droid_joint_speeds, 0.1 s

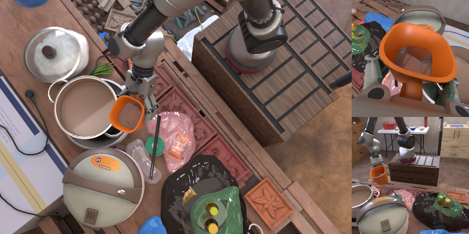R joints 25 17 129 81 39 68, 719 -135 263, 58 41 -71, 38 -90 -20, 91. Camera 730 100 1308, -9 -13 -99, -78 62 -1

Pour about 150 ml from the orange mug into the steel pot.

[0.08, 0.09, -0.33, -0.73, 0.00, 1.27, 0.28]
